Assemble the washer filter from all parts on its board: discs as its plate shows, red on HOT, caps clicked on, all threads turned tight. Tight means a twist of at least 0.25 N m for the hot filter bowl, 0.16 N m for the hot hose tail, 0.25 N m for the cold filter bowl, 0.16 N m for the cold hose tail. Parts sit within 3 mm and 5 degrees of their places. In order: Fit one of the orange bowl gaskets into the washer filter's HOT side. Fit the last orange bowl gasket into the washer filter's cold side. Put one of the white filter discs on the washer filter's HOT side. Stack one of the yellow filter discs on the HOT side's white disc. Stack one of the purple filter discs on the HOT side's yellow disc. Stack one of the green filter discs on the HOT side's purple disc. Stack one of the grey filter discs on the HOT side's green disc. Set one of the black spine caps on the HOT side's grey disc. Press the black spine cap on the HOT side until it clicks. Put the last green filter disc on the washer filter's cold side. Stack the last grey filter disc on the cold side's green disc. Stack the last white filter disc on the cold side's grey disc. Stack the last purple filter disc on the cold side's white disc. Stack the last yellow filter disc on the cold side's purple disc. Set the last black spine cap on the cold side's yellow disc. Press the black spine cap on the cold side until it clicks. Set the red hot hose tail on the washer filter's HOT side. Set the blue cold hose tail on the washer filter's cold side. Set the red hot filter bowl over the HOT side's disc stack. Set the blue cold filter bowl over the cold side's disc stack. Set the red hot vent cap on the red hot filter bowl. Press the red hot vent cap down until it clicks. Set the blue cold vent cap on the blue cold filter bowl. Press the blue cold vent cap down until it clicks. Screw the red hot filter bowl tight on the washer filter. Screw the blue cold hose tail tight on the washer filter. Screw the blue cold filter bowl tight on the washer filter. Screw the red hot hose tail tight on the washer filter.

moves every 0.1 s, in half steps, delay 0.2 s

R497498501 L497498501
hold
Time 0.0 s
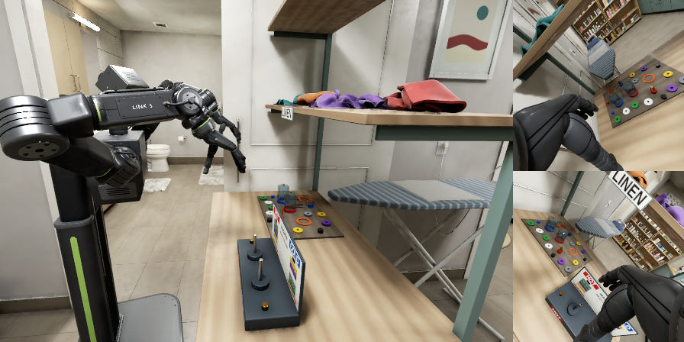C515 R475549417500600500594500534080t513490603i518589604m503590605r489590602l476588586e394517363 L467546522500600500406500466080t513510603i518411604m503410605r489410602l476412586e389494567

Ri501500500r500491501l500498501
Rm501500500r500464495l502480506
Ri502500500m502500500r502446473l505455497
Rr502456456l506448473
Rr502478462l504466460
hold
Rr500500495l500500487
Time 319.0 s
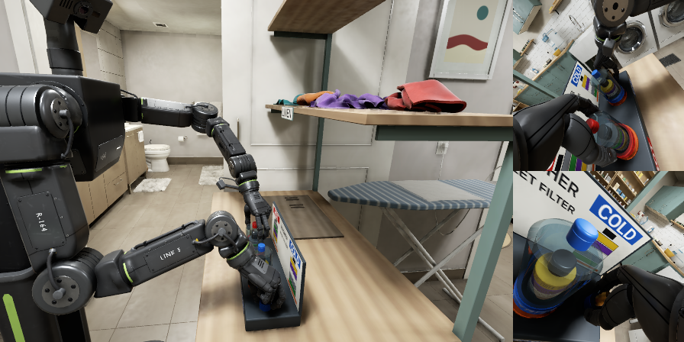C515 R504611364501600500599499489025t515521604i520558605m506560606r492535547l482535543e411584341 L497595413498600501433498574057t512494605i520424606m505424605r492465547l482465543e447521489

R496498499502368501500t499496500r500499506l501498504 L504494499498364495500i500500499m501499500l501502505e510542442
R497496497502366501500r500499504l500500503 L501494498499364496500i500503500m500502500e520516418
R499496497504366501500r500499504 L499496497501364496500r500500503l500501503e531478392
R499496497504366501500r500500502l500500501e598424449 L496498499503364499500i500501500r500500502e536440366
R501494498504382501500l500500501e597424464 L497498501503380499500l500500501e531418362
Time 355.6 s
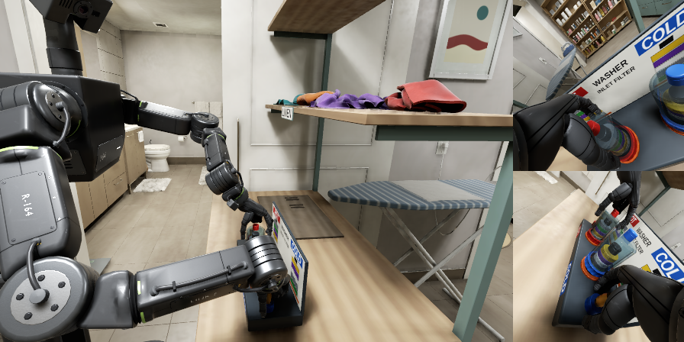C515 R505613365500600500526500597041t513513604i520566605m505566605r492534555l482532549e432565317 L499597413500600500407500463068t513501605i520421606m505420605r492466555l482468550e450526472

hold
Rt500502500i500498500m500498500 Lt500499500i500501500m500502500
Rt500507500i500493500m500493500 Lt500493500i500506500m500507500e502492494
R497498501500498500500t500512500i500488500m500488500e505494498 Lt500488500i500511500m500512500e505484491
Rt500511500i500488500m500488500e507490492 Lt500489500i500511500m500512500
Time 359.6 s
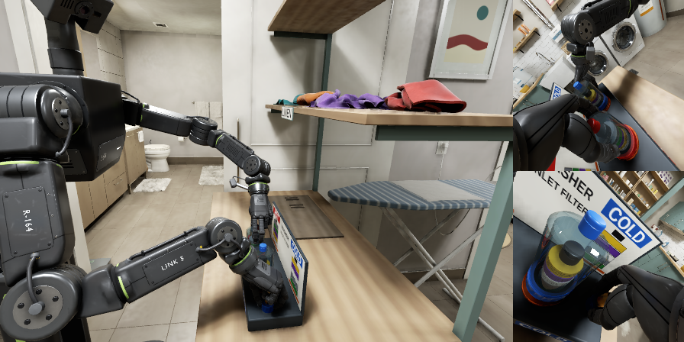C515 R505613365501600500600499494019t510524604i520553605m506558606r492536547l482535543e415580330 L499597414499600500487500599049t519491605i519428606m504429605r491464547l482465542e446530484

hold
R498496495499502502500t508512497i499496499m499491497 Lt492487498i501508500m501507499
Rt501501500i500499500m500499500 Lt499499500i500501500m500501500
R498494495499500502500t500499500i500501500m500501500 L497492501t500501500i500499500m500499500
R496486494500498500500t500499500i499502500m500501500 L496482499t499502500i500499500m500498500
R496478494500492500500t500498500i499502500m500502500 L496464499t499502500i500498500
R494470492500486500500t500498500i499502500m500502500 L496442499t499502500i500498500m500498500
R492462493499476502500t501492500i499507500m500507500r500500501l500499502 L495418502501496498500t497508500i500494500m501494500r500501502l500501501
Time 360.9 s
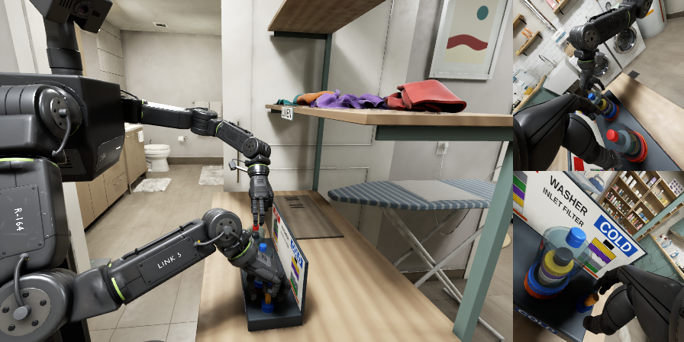C515 R504603363500600500599500512053t512507604i520573605m505574605r492535551l482533547e418575321 L498578415500600500484500599067t514501605i520421606m504421605r491466551l481466546e446517491

R489410556500456500500e573422443 L489530598500456500500r500499503l500501502
R490416577500456500500l501500501e583422461 L491572600500456500500l500500501
R490432585499460502500r500501501l501500501e583432480 L491598588500458500500r500500501l500500501
R491456581501464503500l500500501e572446495 L489612562500456500500
R492478565501468503500r500501501l500500501e552462501 L486608533500456500500
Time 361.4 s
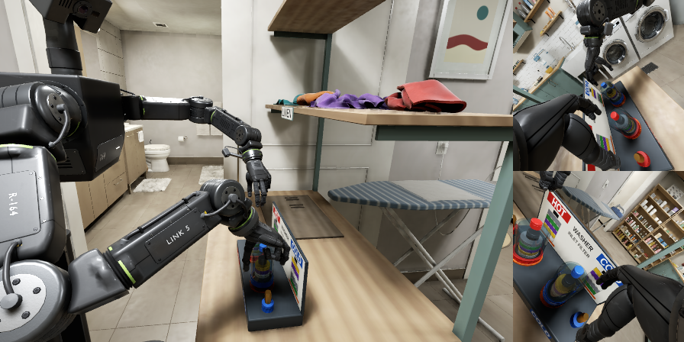C515 R503585375501600499590500544072t512497604i520582605m505582605r492533554l482533548e432561311 L497580433500600500453500588066t513500605i520421606m505422605r491466555l482467550e439513505

R493494544502474501500l500500501e534474501 L485592501500458500500
R495502526502468501500r500500501e523476495 L486568480500466500500
R496502511502448501500 L490546475498472499500
R498502506502420501500 L493528478500468500500
R499500502500394500500 L496514488500450500500
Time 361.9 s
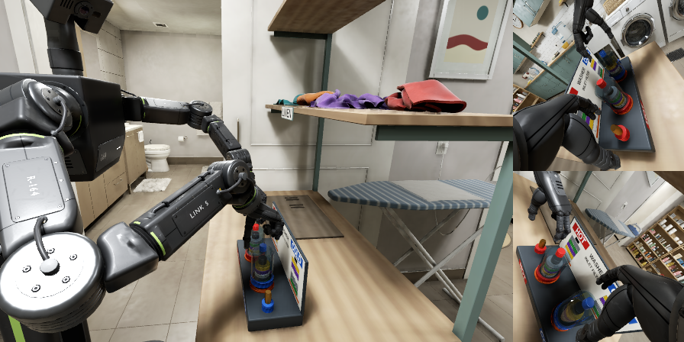C515 R502583383500600500580500560072t512497604i520582605m505582605r492534555l482533549e439554310 L495597435500600500433499574066t513500605i520421606m505422605r492466555l482467550e439519504

R499498502502378501500 L496506494500428500500
R499496502502368501500e559458525 L498500499499404497500
R499496504504364501500e575440534 L499498502499388497500
R499494502503362499500e586424545 L502496501499380496500
R500494500503372499500e585420553 L500496500501378498500e527536433
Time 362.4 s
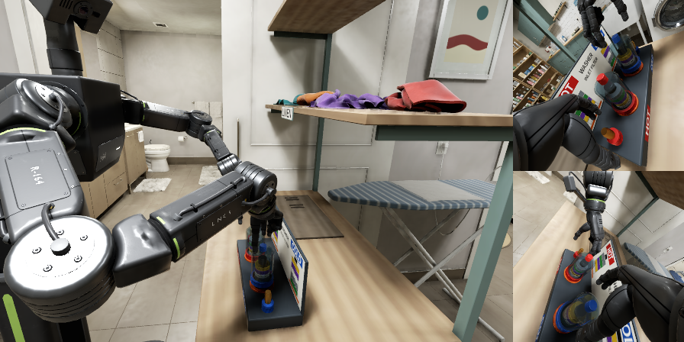C515 R501584384499600499517501599072t512497604i520582605m505582605r492533555l482533549e448546312 L494600433499600500408499540066t513500605i520421606m505422605r492466555l482467550e437530503

R500494500503392499500e576416550 L498498499501378498500e543502418
R498494499502422501500e560422542 L495498496500378500500e569438393
R499496497500452500500 L496498499503378499500e576390367
R499496497500476500500e521464518 L499494502504384499500e571376357
L502492507505402498500e544398373
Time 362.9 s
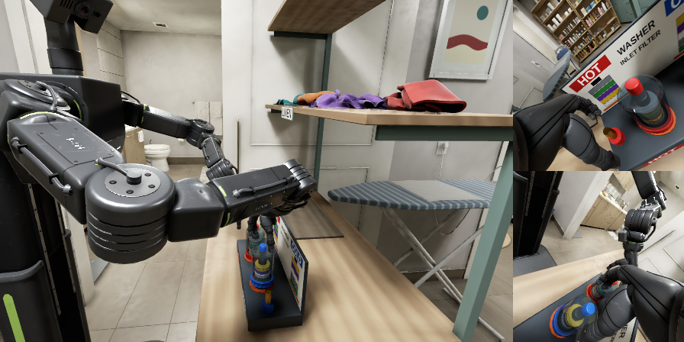C515 R502584384500600500444500583072t512497604i520582605m505582605r492533555l482533549e461531320 L494600432499600498409498459066t513500605i520421606m505422605r492466555l482467550e446528487

L502490507504426499500e524438405
Re507488505 L500492506503456499500e511466443
L498496506500476500500e504484470
hold
hold
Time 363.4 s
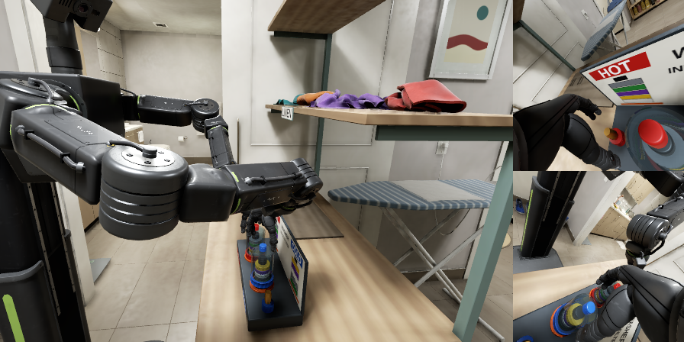C515 R502584384500600500438500579072t512497604i520582605m505582605r492533555l482533549e462528321 L494600433500600500444500417066t513500605i520421606m505422605r492466555l482467550e452514469

hold
hold
hold
R497518501t500503500i500498500m500498500e504502508 L500518500i500501500m500502500
R500538500t500505501e508502513 L500538500t500494500i500506500m500508500e496544492
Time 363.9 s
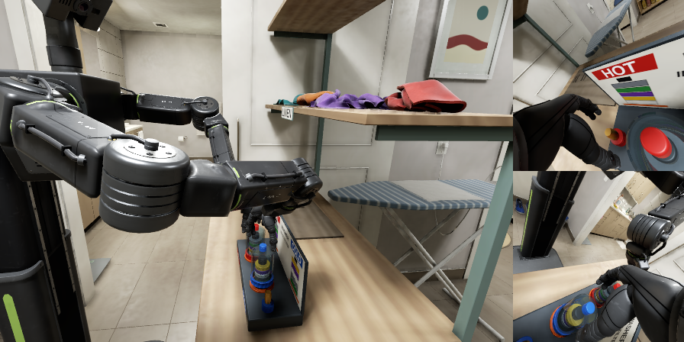C515 R502584384500600500439500579072t512497604i520582605m505582605r492533555l482533549e462527321 L494600433500600500447500416066t513500605i520421606m505422605r492466555l482467550e452514468

R502552501t500513501i499494501m500494500r500501498l500500499e509502518 L501552498t500490500i500510500m500512500e494560492
R502550501t500503500i500499500m500499500r500501500l500499501e511502518 L501554498t500490500i500510500m500512500e492562493
R502540501t500509500i499496500m500496500r500500499l501500499e509504518 L500544500t499491500i500510500m500505500e494552494
R500530500t500494499i500501499m500501500r500500501l501500501 L500534500t499497500i500504500m500504500e494540494
R498518499 L497520501t500497500i500504500e495526496
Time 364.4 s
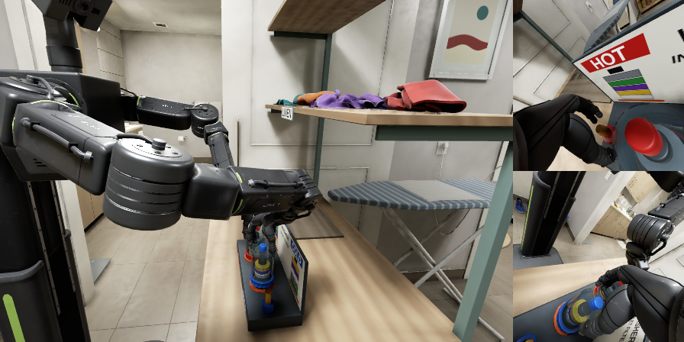C515 R502591384500600500438500579060t512505605i520577606m505578605r492534555l482533550e464527323 L495608432500600500447500415046t513491605i520431606m505434605r492466555l482467550e451523467

Rt500493500r500500501 Lt500497500
Rt500497500i500501500 Lt500499499i500503499
Lt501491499i499505499m500505499r500500499l500500499
Lt500498500i500501500m500501500r501500500l501500500
Li500498500m500499500r500500501
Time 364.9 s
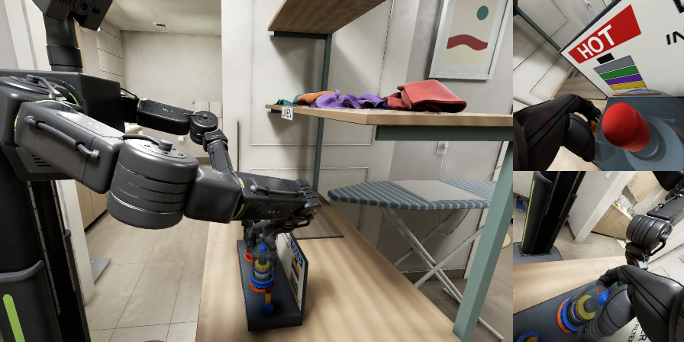C515 R503595383500600500439500579066t512500605i520578605m505578605r492534556l482533550e464528324 L495611432500600500446500416037t513486605i520438605m505436605r492466555l482467550e450525467

Rt500505500i500494500m500494500 Lt500498500i500504500m500504500r500500501l500500501
Rt500510500i500488500m500489500 Lt500491500i500506500m500509500
Rt500511500i500487500m500488500 Lt500497500m500506500
Rt500510500i500499500m500495500 Lt500492498m500502499r500500499l500500499
R497498501500516500500t500504500i500498500m500498499 L497498501502516501500t501486495i499505498m500504497r500500497l501500498
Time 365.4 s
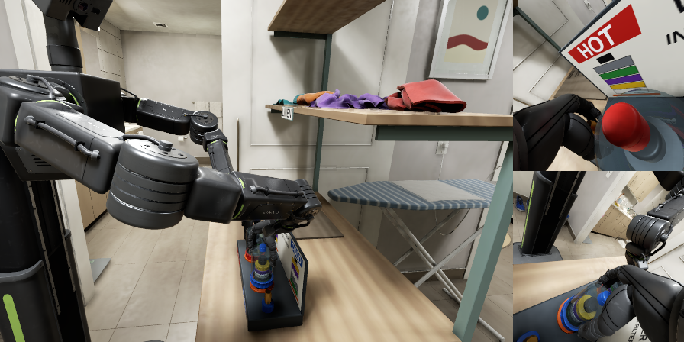C515 R503595384500600500439500579053t512506605i520572605m505572605r492534556l482533550e464528324 L495611432500600500446500416024t513479605i520442605m505443605r492466556l482467550e450525467

R498498499500544500500t501514499i499493500m500494499r500500498l500500498 L497498501502542501500t502477492i499509497m500508496
R497500501498576499500t502522497i499487499m500489497 L497498501500574500500t502483494i499508497l501500498e497486552
R497500501498602499500t502523497m499488498r500500497 L497498501500600500500t501486496i499507498m500506498r500500498l501500498e489494581
R497498501501620498500t503524496i499485498m499485497l500500498 L497498501498618499500t501484495i499508498m500506498r500500498e476514606
R498498499501628498500r500500498 L497496501500626500500t502481494i499509498m500508498r500500498l500500498e468516612
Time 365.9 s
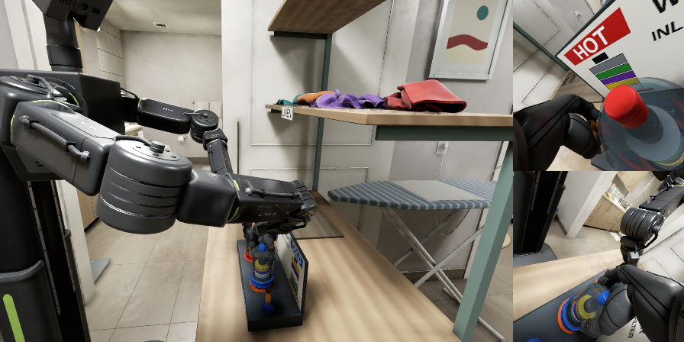C515 R503595384500600499460501592050t512508605i520571605m506571605r492534554l482533548e460527317 L495611432500600500428500431020t513476604i520443605m505444604r492466553l483467548e450524473

R498498499503628499500r500500498l501500498 L497496501498626499500t502480493i499510497m500508497r500500498l500500498
R497500501503620499500r500500498l501500498 L500496500498620499500t502479493i499512497m500510497r500500498
R496500501504614499500e477502475 L498498499498616499500r500500498l500500498
R496500501503616499500t501523496m500486498r500500498l500500498 L498498499498618499500e492462535
R497498501503618497500 L496498499498618499500
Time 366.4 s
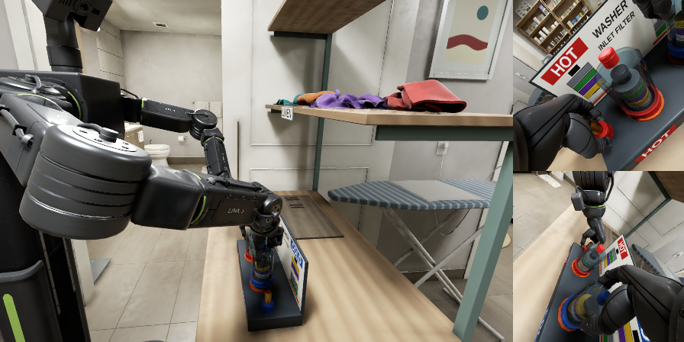C515 R503595384499600498542502591050t513508605i520571605m505571605r492534551l483533546e453522307 L495611433499600500400499506019t513476604i520444605m505444604r492466550l482467545e445523491

R500498500502606494500 L496498499498602499500t502478492r500499498l500499499
R500498500502588494500t503523496r500501498l500501499 L496496499499582497500
R498498499501570496500 L499496497499564497500
R498498499501562498500e508520513 L499496497498558499500e521464446
R498498499501550498500e511514517 L498496499500546500500t504478492r499499499l500499499e514480460
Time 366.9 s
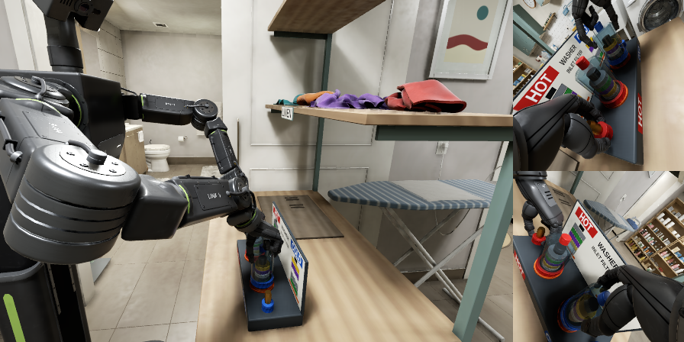C515 R503595384500600500591500542050t512508605i521570605m505571605r492534549l482534544e452529308 L495612433500600500428500570019t511476604i520444605m505444605r492466548l482466543e447513489

L496496499501530503500
Rt503524496i498486499m500487497r499501499l500501499
hold
hold
hold
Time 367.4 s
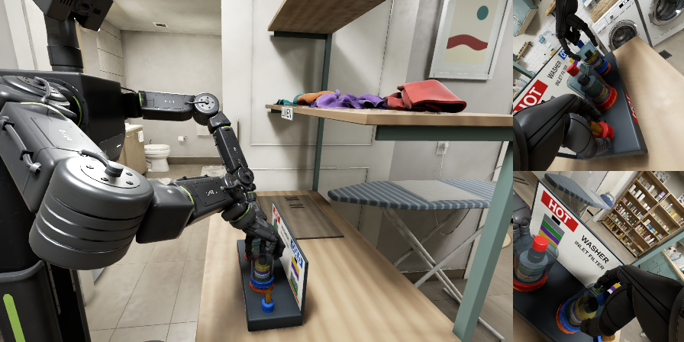C515 R503595384500600500598500517050t513507604i520570605m506570605r492535547l482535543e453531310 L495611433500600500448500585019t512477604i520445605m505445605r491465547l482465543e449510484

hold
hold
R496498499
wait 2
R496498499500498500500t500513499i499493500m500494499 L496498499500496500500t502488497i499505499m500504499
R496498499500488500500t499500500i500499500m500499500 L496498499500486500500t500501500i500501500m500501500
R496498499499450502500t500499500i500501500m500501500 L496498499500450500500i500499500m500499500
R494500498499408502500t500498500i500501500m500501500 L499498497500410500500t500501500i500498500m500498500
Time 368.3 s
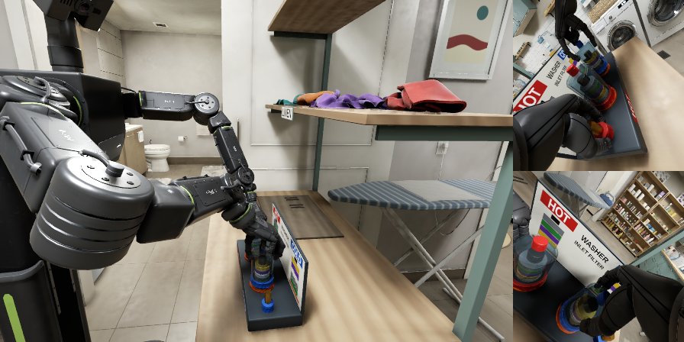C515 R503595384500600500598500519051t514507605i520571606m506571605r491535547l482535543e453531310 L495611432500600500447500585021t512478604i520444605m505444605r491465547l482465542e449510484

R494500500499382502500t499498500i500501500m500502500 L496498499500384500500t501501500i500497500m500498500e485542537
R496498501502376501500t500497500i500501500m500502500 L496498501500378500500t502501500i500497500m500497500e480574540
R498498499503380499500t500492500i500506500m500507500r500500502l500499503e518450504 L493498502500380500500t503506500i500492500m500492500r500500502l500500501e476592532
R503496499503386497500t500494500i500507500m500506500r500499503 L495498507502384501500t502508500m500492500r500501503l500501504
R504494501503390497500t499496500i499506500m501505500r501498504l501498505 L495498507502386501500t500506500r500501506l500501503
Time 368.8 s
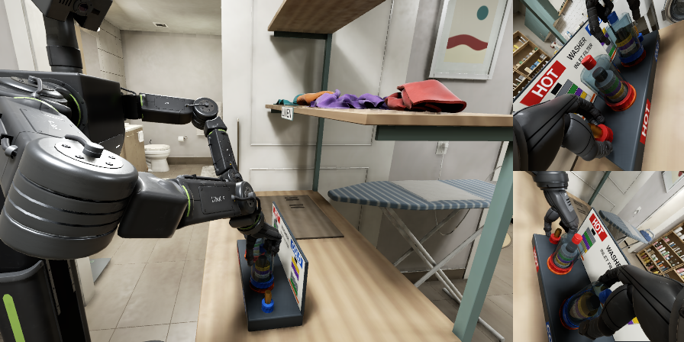C515 R502596383498600498562503578061t513503605i520577605m505577605r491535547l482535543e452524306 L496611432500600500405500532030t512482605i520440605m505440605r491465547l482465543e446518490

R505492504505382498500i500501500m500501500r500499505l500499503 L496500505502380501500t500502500l501501505e505558449
R501494504504368499500i500498500m500499500l500500502 L497500501501370498500i500499500m500499500e515544420
R498494506506358502500r500500503l500500501 L497500501501360498500r500500502l501501503e523524396
R495494507504356501500l500500501e560520597 L496500501503358499500r500500502l500501502e529490373
R495494507504388501500r500500502e551510585 L494496500503388499500l500500501e526476388
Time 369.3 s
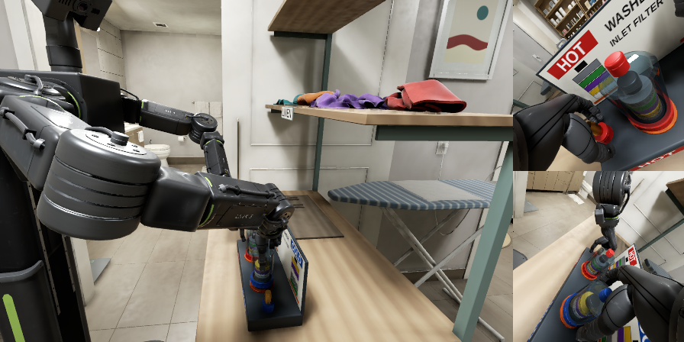C515 R503595383500600498484502599069t513499605i520580605m505580605r492534554l482534548e458525314 L496612432499600499413499451041t513488605i520434605m505434605r491466553l482467548e447529481

R496494505502432501500l500500501 L496494501503432499500l500500501
Lr500500501
hold
Rl501500501
R497498501
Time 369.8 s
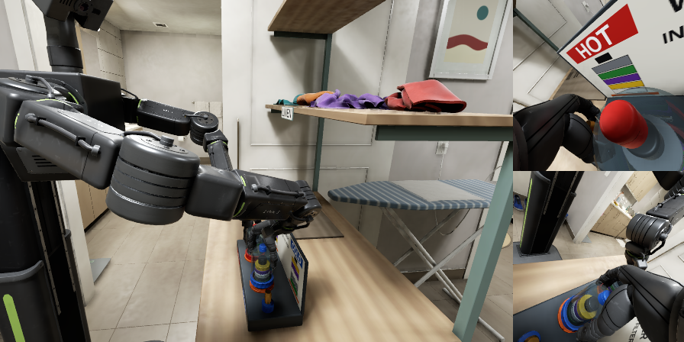C515 R503595383500600500439500579068t513499605i520580605m505580605r492534555l481533549e464526324 L495611432500600500446500416041t513488605i520434605m505434605r491466555l482467550e450526467

R497498501500498500500t500504500i500496500m500496500l501499501 Lt500495500i500504500m500504500
Rt500509500i500490500m500490500 L497498501500498500500t500490500i500510500m500510500
R497498501t500511500i500488500m500488500 Lt500488500i500512500m500512500
Rt500511500i500489500m500488500 Lt500494500i500506500m500506500
R497498501498512499500t500499500i499500500m500499500 L497498503500512500500t500493498i499503499m500503499r500500499l500500499
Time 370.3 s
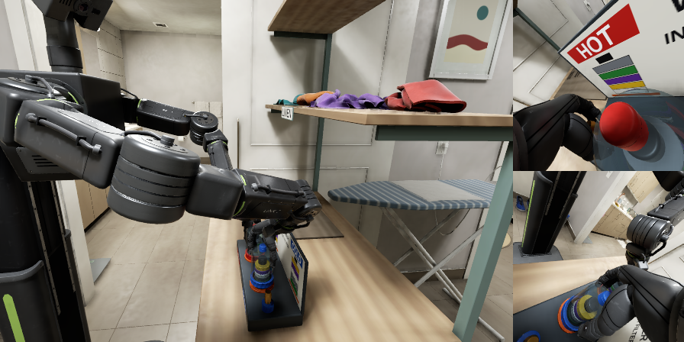C515 R502595383500600500438500579053t513506605i520572605m505573606r492534556l482533550e464526324 L495611432500600500446500416025t513480605i520442605m505442605r491466555l482467550e450526467

R498500499498538499500t500507500i499497500m500497499r500500499l500500499 L497500501500538500500t501485495i499506498m500506497r500500497l501500498
R498500499500570500500t501518498i499493499m500493498r500500497l500500498 L497500501500568500500t502477492i498511496m499510495
R498500499500598500500t502524497i499488499m500488498e462486434 L497498501500596500500t501479493l501499498e492488573
R498500499501618498500t502522497m500488498l501500498 L497498501500614500500t501478493i499511497m500511496r500500498l501500498e478508600
R500500500501628498500t502523496i499485498m499484497r500500498l501501498 L497498503500624500500r500500498e467520613
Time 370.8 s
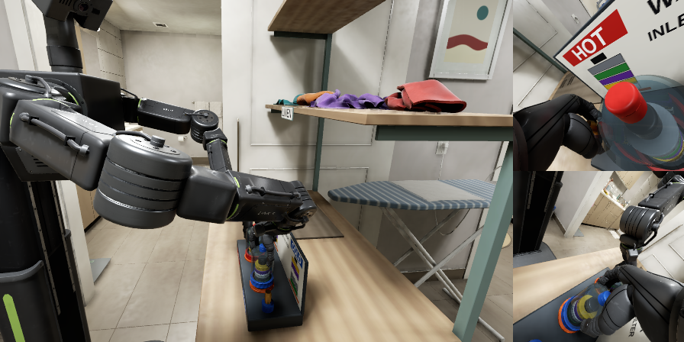C515 R502595383500600499464501593050t512509605i520571605m506572605r492534553l482533549e461525318 L495612432500600500425500434019t514476604i519444605m504444604r491466553l483467548e450524472

R498500499501628498500r500500498 L497498503498626499500r500500498l500500498
R498500499503620499500r500500498l500500498e473472461 L497498501499620497500r500500498l500500498
R496500501504612499500r500500498l500500498e471508469 L499498502498612499500
R496500501504614499500 L498498499500612500500t500479492r500499498l500500498e487468544
R498498499503620497500t500523496i498485499m500485497r500500498l500500498 L498498499500618500500e506450508
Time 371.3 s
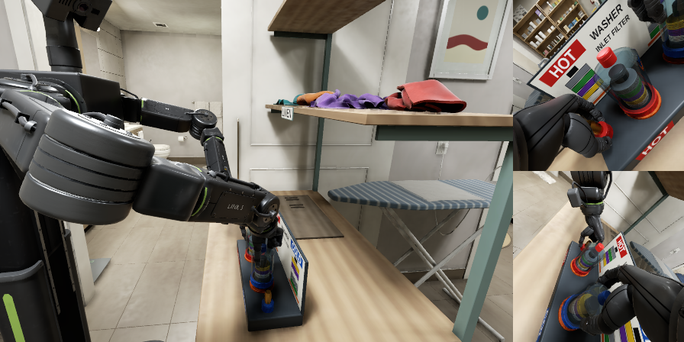C515 R502595384499600498545502590049t514509605i521571605m505572605r492534551l482533546e455520308 L495612432500600500401500511019t514476604i520444605m506444605r492466550l482467545e445524490

R501498498501612496500 L498498499498608499500
R501498498502594494500 L498496499498590499500r500499498l500499499
R501498498501576496500r500501499l500501499 L500496500498572499500
R499498497501566496500e509522516 L501496498498562499500e520462448
R499498497501554498500 L498496499500550500500
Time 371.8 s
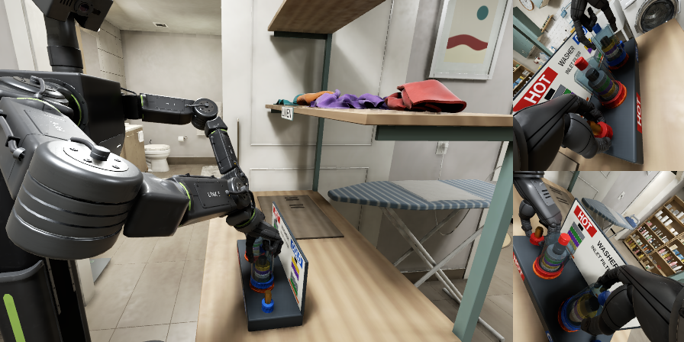C515 R502595384499600500592501540049t513509605i521571605m506572605r492534549l482533544e452528308 L495612432500600500430500572019t513476604i520445605m506444605r492465548l482466543e447513488

R499498497501536498500 L497498501502532501500
Rr500501499l500501499 L497498501502516501500
hold
hold
hold
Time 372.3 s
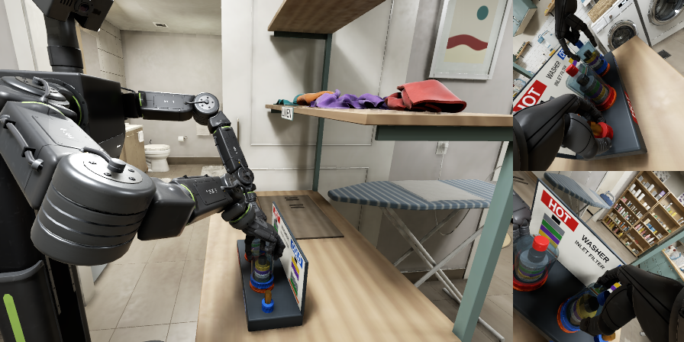C515 R502595384500600501599500517049t514509605i521570605m506571605r492535548l482535543e454530310 L495612432500600500448500586019t513477604i520446605m506445605r492465547l482466543e449510484

R497498497498496499500t500519497i498489499m499489498 L498498499500496500500t501482494i499507498m499508497l500499500
R497498497498486499500t500507500i499496500m500496500 L498498499500486500500t500493498i499503499m500503499
R497498497498448499500t500499500i500501500m500501500 L498496499500450500500t500501500i500499500m500499500l500501500
R497500497499408502500i500501500 L499496497500410500500t500501500i500499500l500501500
R496500499499384502500t499498500i500501500m500502500 L498498499500388500500t500501500i500498500m500498500
R496498499502378501500t499497500i500501500m500502500 L496498501500382500500t501501500i500497500m500497500e481572538
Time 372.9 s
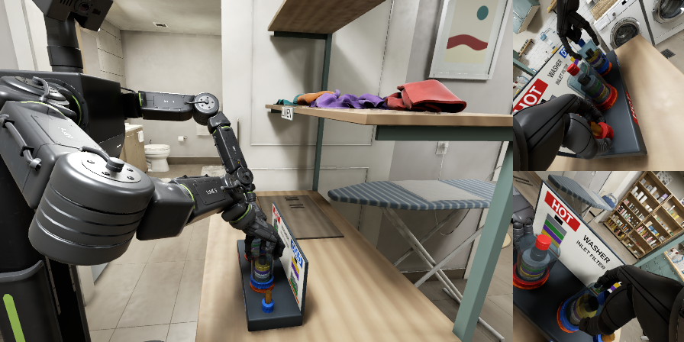C515 R502595384500600499595501530052t515507605i521572605m506573606r492535547l482535542e453528308 L495612432500600500437500578022t513479604i520445605m506444605r492465547l482466543e448511486

R498496499503382499500t499494500i500503500m500504500r500500501l500500501e518446504 L493500502500386500500t501503500i500495500m500495500r500500501l500500501e477588530
R502496501503388497500t499492500i500506500m500507500r500500503l500499503 L494498504500390500500t501507500i500491500m500492500r500500503l501501502
R504494501503394497500i499506500m500507500r500499503l501497503 L494498504500392500500t501507500m500493500r500501503l501501504
R506494502503388499500i499504500m500504500r500499506l500499503 L497500503500386500500t500504500r500501506
R501494503504374499500t499499500i499500500m500499500 L497500501502376501500l500499504e515544425
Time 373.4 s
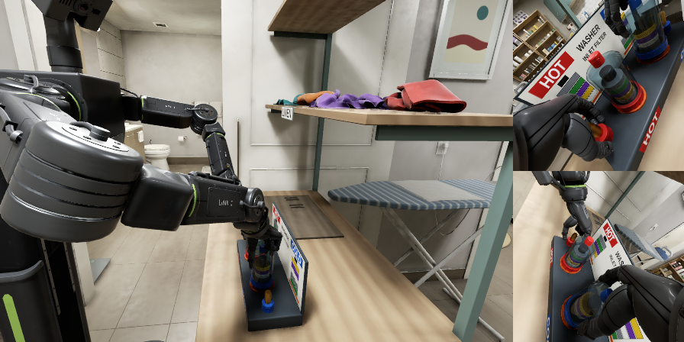C515 R502596383499600498544502590066t513501605i521579605m505580605r492535549l482534544e454520308 L496611432500600500401500511035t513485604i520437605m506437605r492465549l482467544e445524490

R498494506506360502500i500498500m500497500l500500502 L497500501502364501500r500501504l500499503e521530402
R495494507506354502500e558524594 L494500498502358501500r500500502e531496373
R495492507506380502500r500500501e552512588 L494498498503384499500e526478382
R496494505502422501500l500500501 L496496499503426497500r500500501
Rl500500501
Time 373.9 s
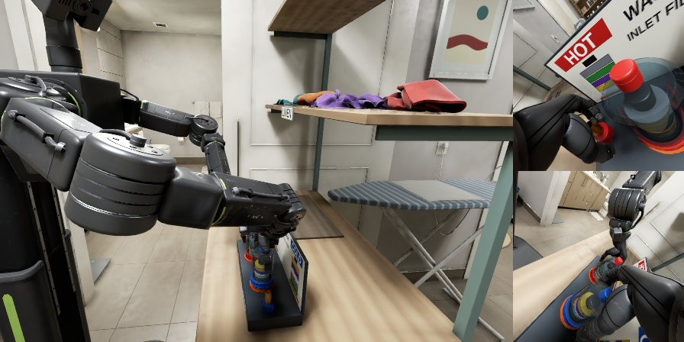C515 R503596383500600499459501591069t513498605i520580605m505580605r492534554l482533547e463525320 L495612432499600499428498430041t513488604i520434605m506434605r492466555l482466549e449528472

Rl500500501 Ll500501501
Rl501500502 L497498501500496500500
R497498501500500500500
hold
hold
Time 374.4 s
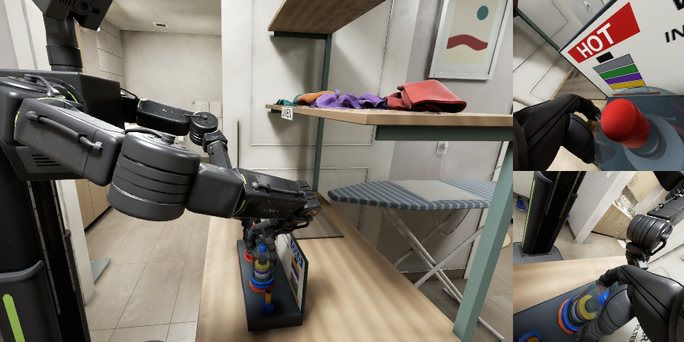C515 R502595383500600500438500579069t512498605i520580605m505580605r492534555l482533549e465525324 L495611432500600500446500416041t513488604i520434605m506434605r492466555l482467550e450526467

Rt500502500i500497500m500497500 Lt500496500i500503500m500503500
Rt500507500i500491500m500491500 Lt500491500i500509500m500509500
Rt500510500i500488500m500488500 Lt500488500i500512500m500512500
R497498501498504499500t500510500i500488500m500488500 L497498501500504500500t500489500i500511500m500511500
R497498501498528499500t500510500i500501500m500501500 L497498501500528500500t500496499i499501500m500501499
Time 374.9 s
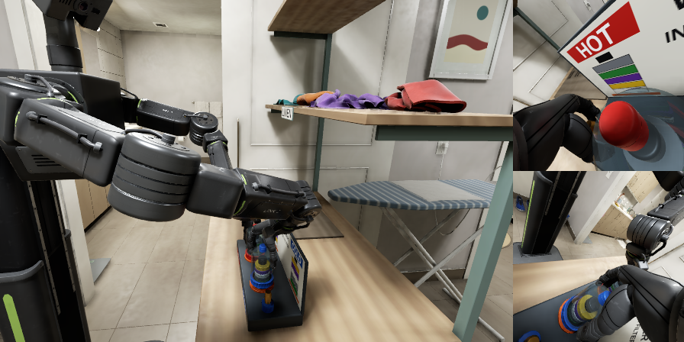C515 R502595383500600500439500579059t513502605i520574605m505575605r492534555l483533550e465525324 L495612432500600500446500416031t513483605i520440605m506439605r492466556l482467550e450526467

R500500500498560499500t500502500i499498500m500498499 L498498499500558500500t501489496i499503498m499503497r500500498l501499498
R498500499501592498500t501512499i499494499m500493498r500500498l500500498e463488434 L498500499500590500500t502481493i498508497m499507496e495482564
R497500501501612498500t502519498i498486499m500486498 L497498501498610499500t501480493i499510497m500509497r500500497e482502595
R498498499501622498500t502521497m500486498r500500497 L497498501498620499500t501480493i499511497m500511496l500500498e470520612
R500498500501626498500t502522496i498484498m500484497l500500498 L497496501498622499500r500500498
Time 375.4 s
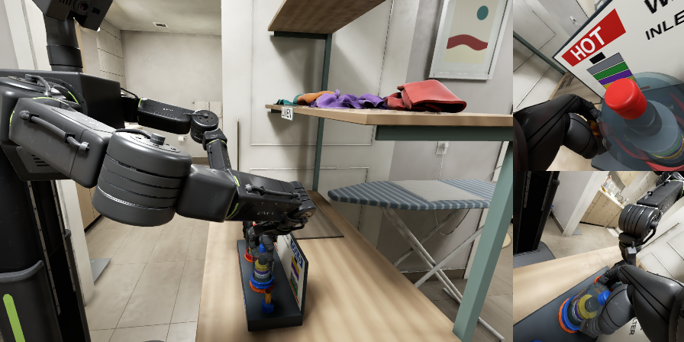C515 R502595383500600499475501597050t513509605i521572605m505572605r492534554l482533549e460524316 L495612432499600501418500443020t514476604i520444605m505443604r492466554l482466548e450524475

R498498499503620499500t501522496r500500498 L497496501499618497500i498511497r500500498l500500498
R496498501504610499500r500500498l501500498e478486471 L497496501501610498500r500500498l500500498
R494500500504606499500t499522496r499500498l501501498e474522476 L498496499500608500500t500480493m500510497r500500498e486470546
R496500499503612499500 L498496499500612500500
R499498497501616496500r500500498l500500498 L498496499497612501500r500500498l500499498
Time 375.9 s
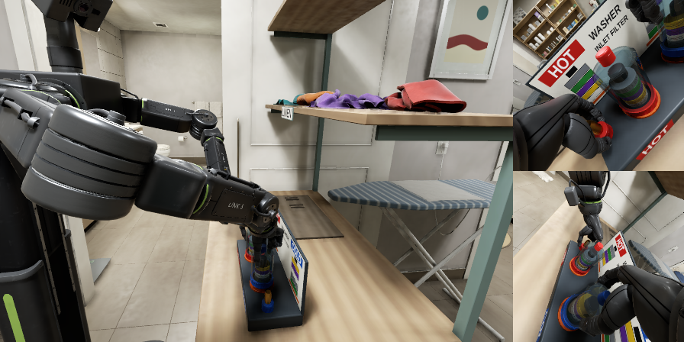C515 R502595384499600498546502589049t514509605i521571605m505571605r492534551l483533546e455519307 L495612433500600501401500512019t514476604i520444605m505444604r492466551l482466546e445523491

R501496498502602494500 L497496501498596499500
R501496496502584494500 L498496499498578499500
R499496496501570496500t503522497r500501498l500501499 L498496499498564499500t500480493r500499499l500499499
R499498497501562498500e508520513 L499494497498558499500t500481494i499509498e520468450
R497498497499546497500 L498496499500544500500t500480493
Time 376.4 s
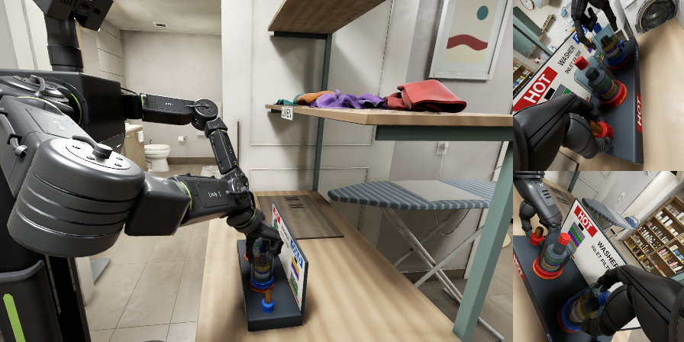C515 R502595384499600500591500541050t512508604i521570605m505571605r492534549l482533544e453528308 L495612432500600500430500571019t513476604i520445605m504444605r492466549l482466544e448513488

Lt500478492i499509497r499499499
R497496497498512499500
Rt500524496m500487497r499501499l500501499 Lt499483495i499506498m501506498
Lt498485496i499505499r500499499
hold
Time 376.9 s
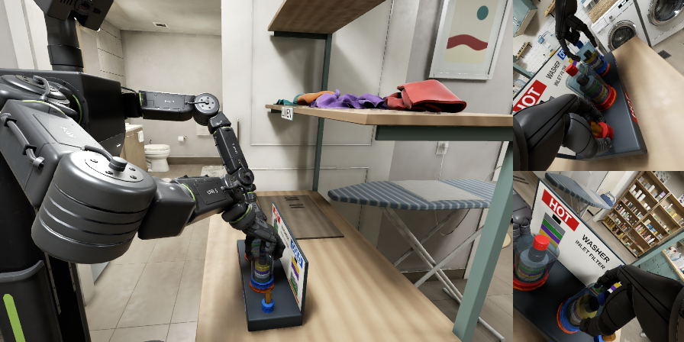C515 R503595384500600500598500517050t514508605i521570605m505571605r492535547l482535543e454530310 L495612432500600500448500586019t513477604i520445605m505445605r491465547l482465543e449510484

hold
hold
L496496499
hold
hold
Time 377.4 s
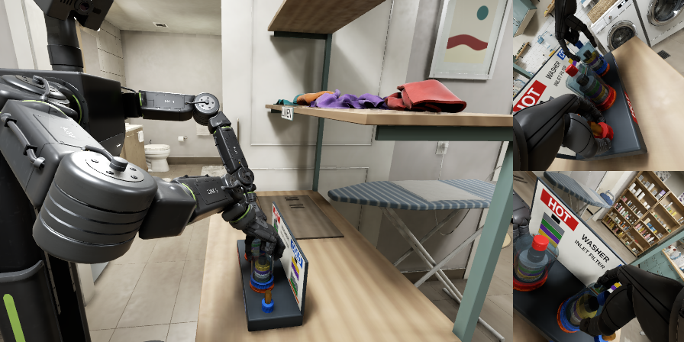C515 R503595384500600500598500517050t514508605i521570605m506571605r491536547l482535542e454530310 L495612432500600500448500585020t512477604i520445605m506444605r492464547l482465543e449510484

R497498497500498500500t499520497i498488499m500489498 L496496499500496500500t500487496m500506498
R496498499500488500500t499508500i499495500m500495500 L496496499500488500500t500494498i500502499m500502499
R496498499500450500500t500499500i500501500m500501500 L498496499500450500500t500501500i500499500m500499500
R494498498498408499500t500499500i500501500m500501500 L499496497500410500500t500501500m500499500e491518525
R494498498498384499500t500498500i500502500m500501500e494450475 L498496499500386500500t500501500i500498500m500498500e486540535
